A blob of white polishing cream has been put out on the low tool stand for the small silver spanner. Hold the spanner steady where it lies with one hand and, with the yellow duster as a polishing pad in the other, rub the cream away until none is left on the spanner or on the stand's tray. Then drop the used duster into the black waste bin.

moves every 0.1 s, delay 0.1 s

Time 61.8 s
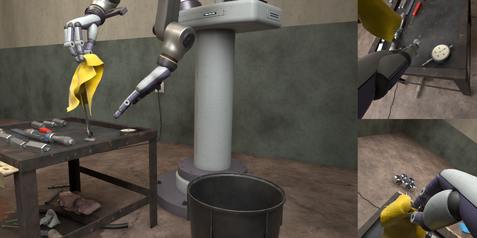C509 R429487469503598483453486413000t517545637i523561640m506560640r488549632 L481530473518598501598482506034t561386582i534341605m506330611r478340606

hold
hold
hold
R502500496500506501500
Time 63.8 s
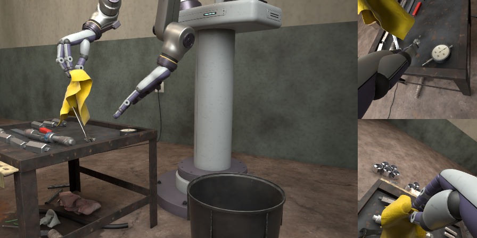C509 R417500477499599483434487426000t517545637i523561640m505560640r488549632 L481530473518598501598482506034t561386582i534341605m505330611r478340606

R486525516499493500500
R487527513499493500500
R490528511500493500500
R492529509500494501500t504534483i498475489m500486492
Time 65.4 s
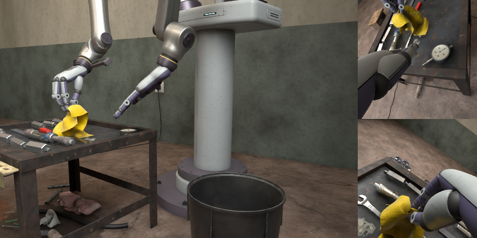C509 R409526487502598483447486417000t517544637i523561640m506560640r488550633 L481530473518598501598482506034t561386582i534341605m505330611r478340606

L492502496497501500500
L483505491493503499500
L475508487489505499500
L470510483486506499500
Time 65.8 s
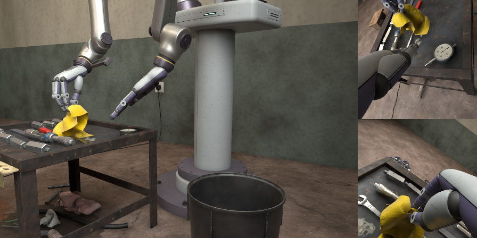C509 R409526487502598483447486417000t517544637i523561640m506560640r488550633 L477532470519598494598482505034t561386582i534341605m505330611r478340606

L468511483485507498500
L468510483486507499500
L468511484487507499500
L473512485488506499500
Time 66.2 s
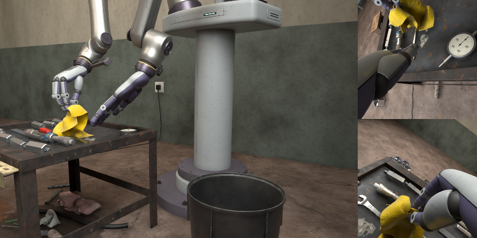C509 R409526487502599483447486417000t517544637i523561640m505560640r488550633 L463536461519594472598480499034t561386582i534341605m505330611r478340606

L481517489491504500500
L489522494495503500500
L495521497
L498516498
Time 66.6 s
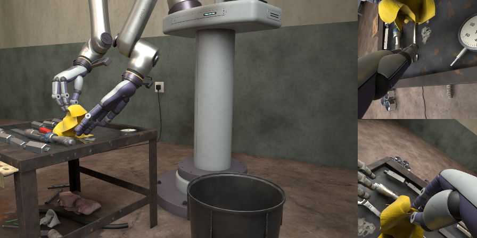C509 R409526487502598483447486417000t517544637i523561640m505560640r488550633 L456544457518590461598478496034t561386582i534341605m506330611r478340606

L500509499
L500503500i500502502
hold
Li500501501
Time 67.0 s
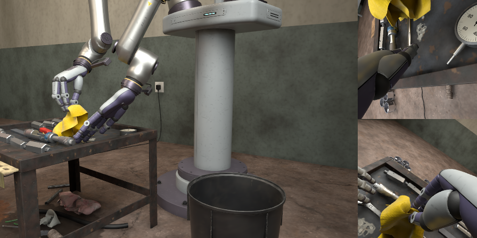C509 R409526487502598483447486417000t517544637i523561640m506560640r488550633 L455547457517590461598479496034t561386582i534341605m505330611r478340606

hold
L502502500
L502504500
L502505500
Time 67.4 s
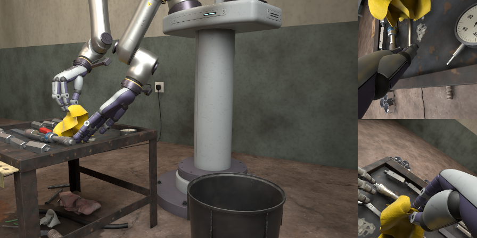C509 R409526487502598483447486417000t517544637i523561640m505560640r488550633 L455547457517590461598480496034t561386582i534340604m506330611r478340606

L502503501i500502502
Li500503504
Li499504504
Li499504505
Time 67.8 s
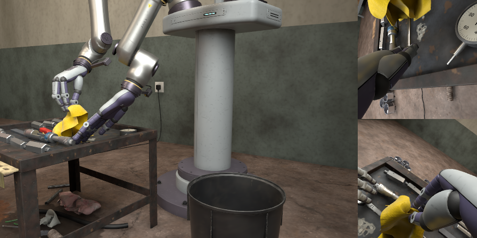C509 R409526487502598483447486417000t517544637i523561640m506560640r488550633 L455548456516591461598481495035t561386582i534339603m505330611r478340606

hold
hold
R506503499
R517507498500500501500 Li499504505
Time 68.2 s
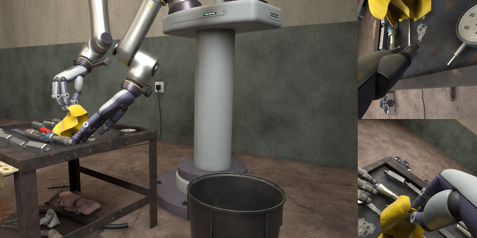C509 R409526487502598483446486417000t517544637i523561640m505560640r488550633 L454548456516591461598481495034t561386582i534340604m505330611r478340606

R526510497500500502500 L506502502
R531513497501500503500 Li499505506
R530518499
R526523501500500501500
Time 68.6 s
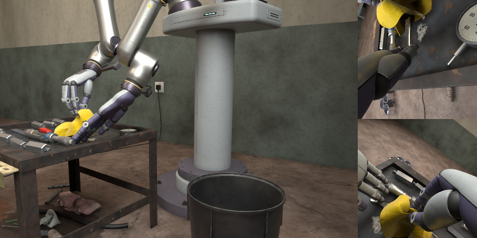C509 R421531486499599483447485416000t517544637i523561640m505560640r488550633 L454548456515591461598482495034t561386582i534340604m506330611r478340606

R519526503 Lr500499499
R513526504 Li499505506
R506522503
R503518501
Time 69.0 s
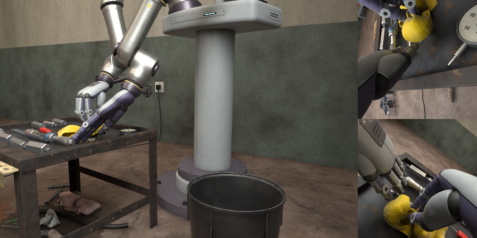C509 R428542487498599483447485416000t517544637i523561640m505560640r488550633 L454548456515591461598482495034t561386582i534341605m506330611r478339605

R501512501 L507502502498499496500i499505506r500501501
R500505500
Rt502521492i499483494
Rt502525490i498481492m500489494r500499499
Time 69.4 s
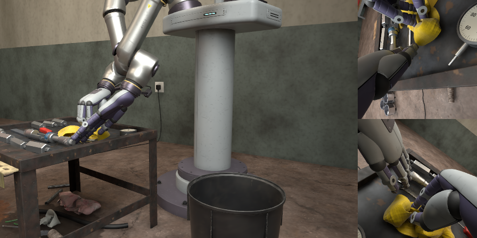C509 R428546487498598483447484417000t517544637i523561640m506559640r488550633 L454548456514591461598482495034t561386582i534341605m506330611r478339606

Rt503529488i498478491m500488494 Li499506507
R508503494t504533485i498476490m500486493r500498499 Lm500499498
R519503483t504536482i498474488m500485492 Lm500500499
R517502485t505537481i498473488r500498499
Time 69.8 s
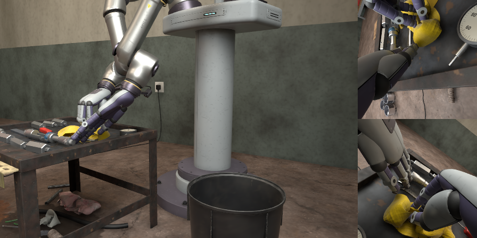C509 R430546485498598483447484417000t517544637i523561640m505559640r488550632 L454548456514591461598482494034t561386582i533341605m505330611r478340606

R505503498r500498499
R489503512
R478503523
R477503524 L509501503m500499500
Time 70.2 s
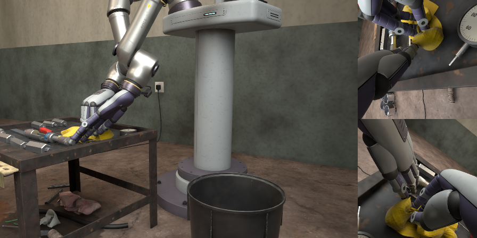C509 R430546485498598483447484417000t517544637i523561640m506559640r488549632 L454548456514591461598482494033t561386582i533341605m505330610r478340606

R484503516
R497503503
R512503488 Lm500501501
R521503478 Lm500500499
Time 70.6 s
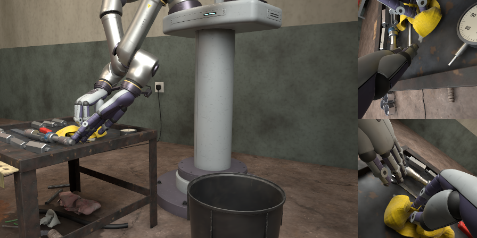C509 R425546489498598483447484417000t517544637i523561640m505559640r488549632 L454548456515591461598482495034t561386582i534341605m506329610r478340606

R524503475 L507502502m500501500
R516503483
R503503497
R488503511
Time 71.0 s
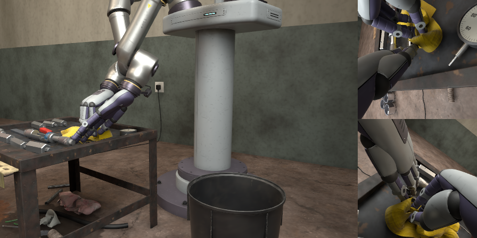C509 R432546481498598483447484417000t517544637i523561640m506559639r488549632 L454548456515591461598482495033t561386582i534341605m505331611r478340606

R476503521
R475503523
R482503516
R496503502
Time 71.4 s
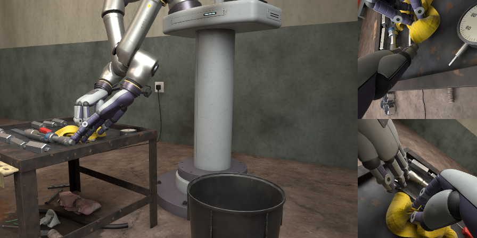C509 R424546488498598483447484417000t517545637i523562640m506559640r488549632 L454548456515591461598482495033t561386582i534341605m505331611r478340606

R512503487
R522503478 Li499507507
R525503476
R516503484
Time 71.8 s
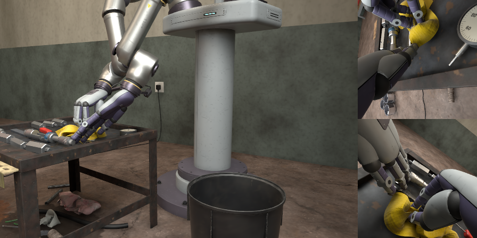C509 R428546482498598483447484417000t517544637i523562640m505559639r488549632 L454548456515591461598482495033t561386582i533341605m506331611r478340606

R503503496 Li499507508
R489503510
R477503521 L507501503t501500500
R475503522 Li499506507
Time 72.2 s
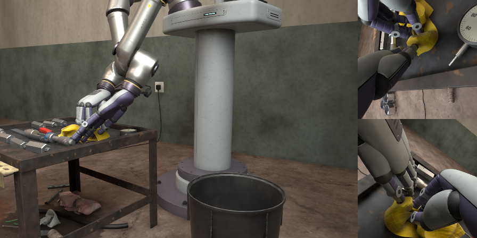C509 R427546482498598483447484417000t517545637i523562640m506559639r488549632 L454548456515591461598482495033t561386582i533341605m505331611r478340606

R483503516 L508502502i499506507
R497503502
R512503488
R522503479 L507501502
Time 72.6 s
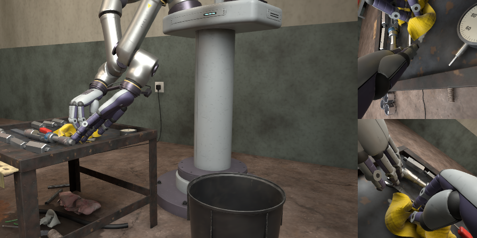C509 R422546486498598483447484417000t517545637i523562640m505559639r488549632 L454548456515591461598482495033t561386582i533341605m505331611r478340606

R526503477
R519503487
R507503500 L507502502
R491503514
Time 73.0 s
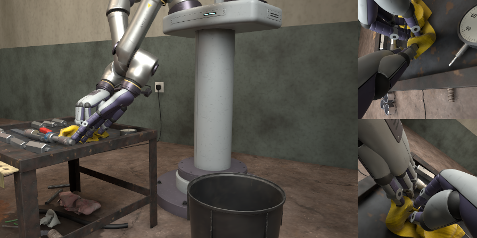C509 R430546479497598483447484417000t517545637i523562640m506559639r488549632 L454548456515591461598481495033t561386582i533341606m505331611r478340606

R480503524
R479503525
R486504519
R499503506 Li499506506
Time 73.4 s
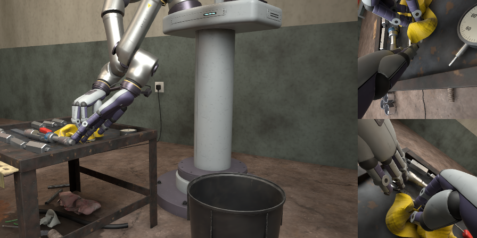C509 R423546487498598483447484417000t517545637i523562640m506559639r488549632 L454548456515591461598482495033t561386582i533341606m505331611r478340606

R515503491
R525503481
R528503478 Li499506507
R519503487 Li499507508
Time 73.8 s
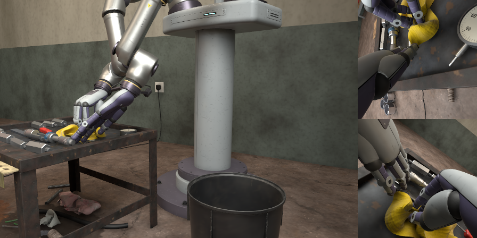C509 R429546482498598483447484417000t517545637i523562640m505559639r488549632 L454548456515591461598481495033t561386582i533342605m505331611r478340606

R506503501
R499503506 Li499506507
hold
hold
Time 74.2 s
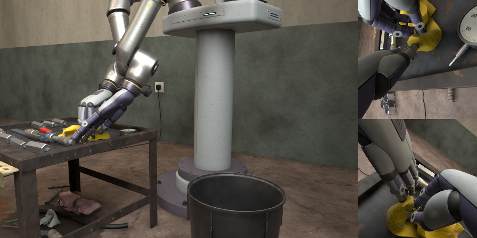C509 R431546481498598483447484417000t517545637i523562640m505559639r488549632 L454548456515591461598482495033t561386582i533342606m506331611r478340606

R501502502
R498493504
R494483505 Li499505506
R487477505t504534483i498474488m500486492
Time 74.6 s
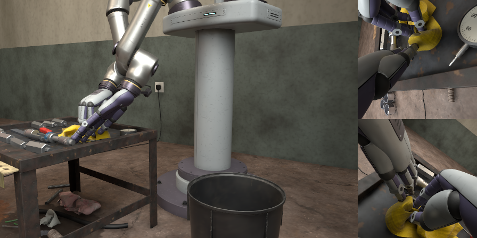C509 R430544482498599483447484417000t517545637i523561640m505559640r488549632 L454548456515591461598482495033t561386582i533342606m505331611r478340606

R480475505500500499500t503527488i498479491m500488494r500501500
R476478506t502520493i499484494m500490496 Li499505505
R473480506500500498500t502519493m500491495r500501501 Li499504505
R475484505 Li499505505
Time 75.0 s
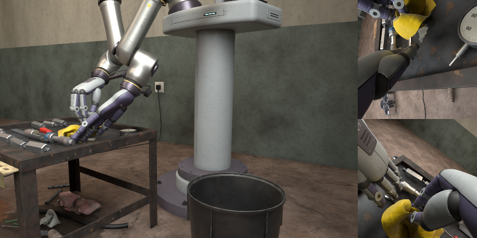C509 R421534485499599483447485417000t517544637i523561640m506560640r488550632 L454548456515591461598482495033t561386582i533342606m505331611r478340606

R478486504500500498500
R483489503 Li499504504
R487492502 Li499505505
R493496502 Li499505506
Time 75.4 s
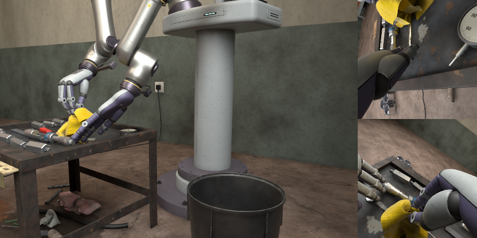C509 R413528487501599483447486417000t517544637i523561640m505560640r488550633 L454548456515591461598482495033t561386582i533341605m505331611r478340606

Li499506507
hold
Li499505506
hold
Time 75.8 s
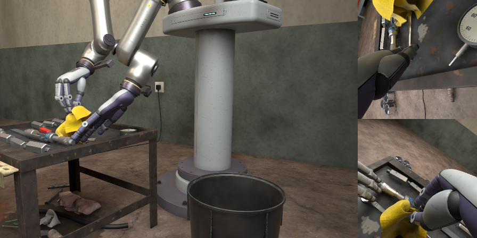C509 R411528487501599483447486417000t517544637i523561640m506560640r488550633 L454548456515591461598482495033t561386582i533342605m506331611r478340606

hold
L508494502
L510485502
L507477500
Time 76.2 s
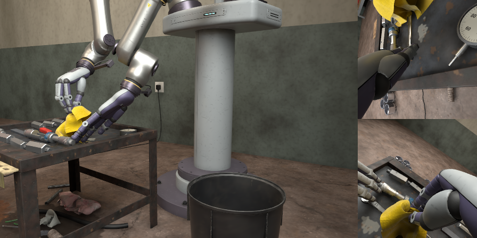C509 R412528487501599483447486417000t517544637i523561640m506560640r488550633 L455546457516591461598481495032t561386582i533344609m505331611r478340606

L501473499i500498497
L497473501i501496495
L495475502
L497485501i500498498
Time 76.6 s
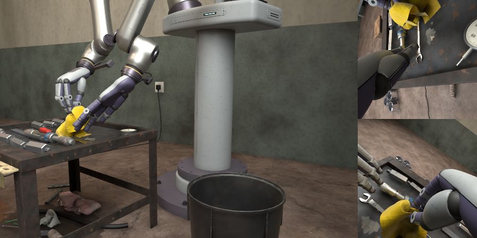C509 R412528487501599483447486417000t517544637i523561640m506560640r488550633 L455535457518590460598479496032t561386582i533343607m505331611r478340606

L499495500i500499499
L500500500
hold
hold
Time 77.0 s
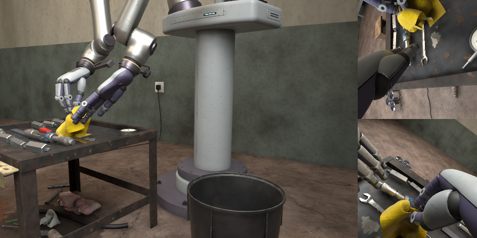C509 R412528487501599483447486417000t517544637i523561640m506560640r488550633 L454533457518590460598479496033t561386582i533342606m506331611r478340606

Lt511508504i499505506m500502503
Lt524535522i498517518m500514514r501506507
Lt515567541i497527523m500531522r502516515
Lt478591548i496533522m500541520r503527521
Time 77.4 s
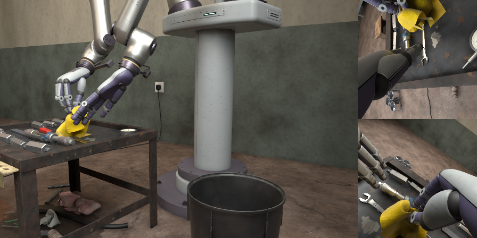C509 R412528487501599483447486417000t517544637i523561640m506560640r488550633 L454533457518590460598479496044t580407596i532353618m506340621r478343610

Lt435590532m500537512r503528518
Lt446558513i498514507m500522505r502521511
Lt465528499i499507503m500510502r501514506
Lt490512497r501510503
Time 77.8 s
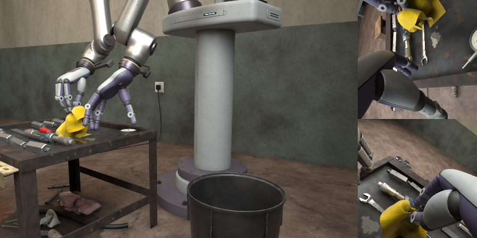C509 R412528487501599483447486417000t517544637i523561640m506560640r488550633 L454533457518590460598479496106t526505638i529382636m505382638r482375632

R500499500 Lt493501499i499507501m500504500r501510501
R501497500 L498498500503497502500t496493500i499511501m500509500r501512500
R501494501 L495496500507494504500t498486501i499513501m500512500r501512500
R501492502 L493495500511492505500t499488500i499512500m500512500r501512500
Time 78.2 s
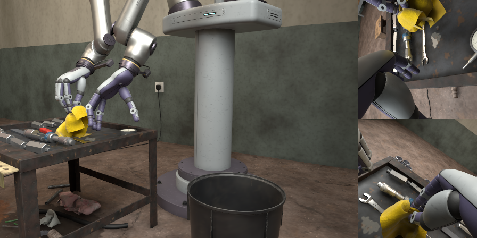C509 R412527487501599483447486417000t517544637i523561640m506560640r488550633 L454532457517591464598481498096t517505637i528393638m505390638r483390634

R500491502 L492495501512491506500t500489500i499511500m500511500r501512500
R501489501 L492494500513491507500t500490500i499510500m500512500r501512500
R502488501 L492494500514490507500t500488500i499511500m500512500r501512500
R502488500 L492494500514490507500t500489500i499511500m500512500r501512500
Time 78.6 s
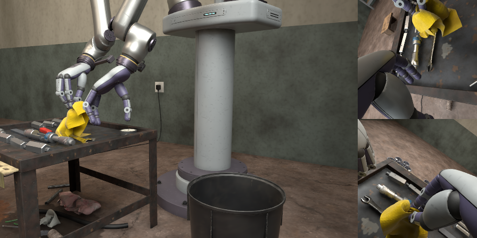C509 R412523488501599483447486417000t517544637i523561640m506560640r488550633 L450530458512598483599489508067t517490637i526408638m506406638r484405634

R502487500 L491494500514490507500t500491500i499511500m500512500r501512500
R503488500t502521492i499483494m500490495 L491495501513489507500t500491500i499506500m500511500r501510500
R502488500t502524490i498481493m500489495r500499499 L491495501513489507500t500498500i499506500m500506500r500505500
R502489500t503528488i498479492m500487494 L492495502514490507500t500497500m500503500r500503500
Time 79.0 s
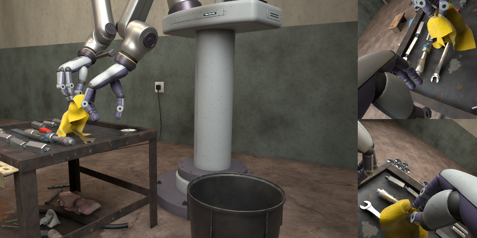C509 R413517488501599483447486417000t517544637i523561640m505560640r488550633 L446528459503600504597496522041t516478637i525419638m506420638r486420634

R502488499t503531486i498477490m500486493r500498499 L492494501514490508500t500497499i500504499m500502499
R503490499t504535483i498475489m500486492r500498499 L492495502514489508500t501488498i499507499m500504499
R503491499t505538481i498473488m500485492 L492495501514489507500t500498500i500501500m500501500
R502492499 L492496501514490507500i500498500m500499500
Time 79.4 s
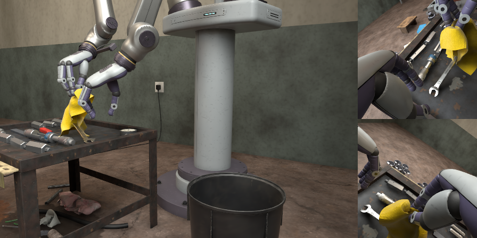C509 R414513488501599483447486417000t517544637i523561640m505559640r488549632 L442525460490596524593500536029t517471636i524426638m505424637r486421634

R502492499 L493496502514490507500
R503493499 L493496502514490507500i500498500m500499500
R502493499 L492496502512491507500t500501500
R502494499 L487499504510492505500
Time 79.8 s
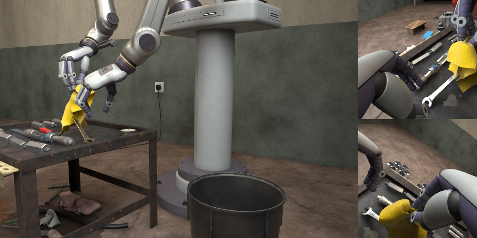C509 R416510487501599483447486417000t517544637i523561640m505559640r488549632 L439523462476588541587501549035t517474637i525423638m506422638r486421634

R502495500 L482503508508494504500
R502496500 L482505509
R501496500 L485505507501499501500
L491503504
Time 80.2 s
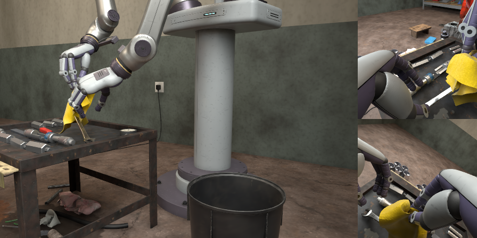C509 R416507487501599483447486417000t517544637i523561640m505559640r488549632 L431524465469583547583500555035t516475637i525423638m506422638r486421634

hold
R500500499
hold
hold
